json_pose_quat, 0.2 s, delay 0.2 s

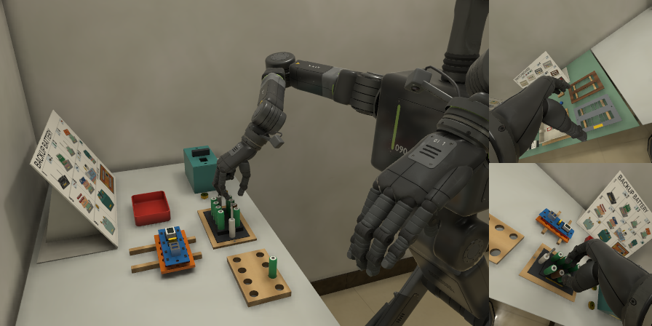R 387 -292 109, 0 0 -100, 99 -11 0, 24, tips 15 28 124, 23 66 125, 6 66 125, -10 40 66, -22 39 60. L 418 282 340, 0 0 -100, -100 0 0, 96, tips 15 12 123, 21 -106 124, 4 -106 125, -13 -107 122, -28 -104 102. Base. Camera 751 561 627, -38 -82 -42, -91 42 0
{"right": {"position": [0.387, -0.292, 0.109], "rotation": [0.001, -0.745, -0.667, 0.001], "gripper": 0.024, "thumb": [0.015, 0.028, 0.124], "index": [0.023, 0.066, 0.125], "middle": [0.006, 0.066, 0.125], "ring": [-0.010, 0.040, 0.066], "little": [-0.022, 0.039, 0.060]}, "left": {"position": [0.418, 0.282, 0.340], "rotation": [0.000, -0.707, 0.707, 0.001], "gripper": 0.096, "thumb": [0.015, 0.012, 0.123], "index": [0.021, -0.106, 0.124], "middle": [0.004, -0.106, 0.125], "ring": [-0.013, -0.107, 0.122], "little": [-0.028, -0.104, 0.102]}, "base": [0.000, 0.000, 0.000]}

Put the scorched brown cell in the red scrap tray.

{"right": {"position": [0.387, -0.293, 0.077], "thumb": [0.015, 0.027, 0.124], "index": [0.024, 0.067, 0.125], "middle": [0.007, 0.067, 0.125], "ring": [-0.010, 0.040, 0.065], "little": [-0.021, 0.039, 0.059]}, "left": {"position": [0.417, 0.282, 0.340]}}
